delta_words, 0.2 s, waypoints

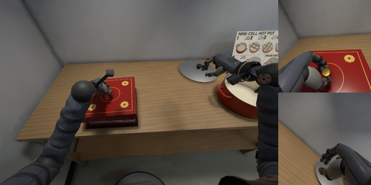R 317 323 427, -14 87 48, -24 -50 83, 13, tips 15 33 125, 24 61 125, 6 61 125, -10 40 66, -22 39 60. L -159 430 399, 33 90 29, 53 7 -84, 21, tips 15 -27 124, 23 -63 125, 6 -64 125, -10 -43 56, -22 -42 51. Base. Camera 559, 0 74 67, 100 0 0

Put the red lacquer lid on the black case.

R right 0 tipaway 0 open 1i500499500m500500500r500500500l500500500 L down 6 near 1 tipnear 1 close 15t504471489i498514495m499513494r500500501l501501501 B500500500
